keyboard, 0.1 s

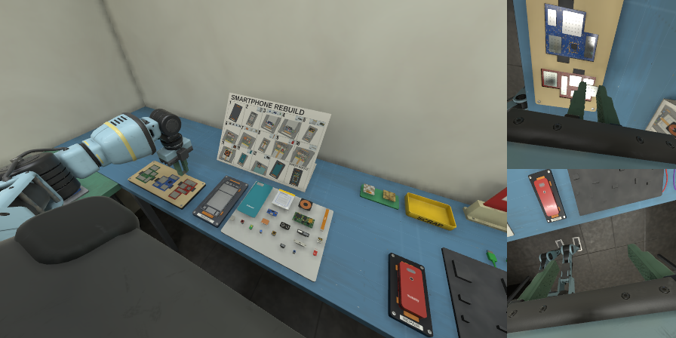R 459 240 -44, 0 100 0, 88 0 -48, 110. L -275 494 520, 0 100 0, 52 0 85, 18. Base. Head 29 43. Camera 1381, 0 68 73, 100 0 0

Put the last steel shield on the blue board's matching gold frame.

L> x4 B 1 7 0.5
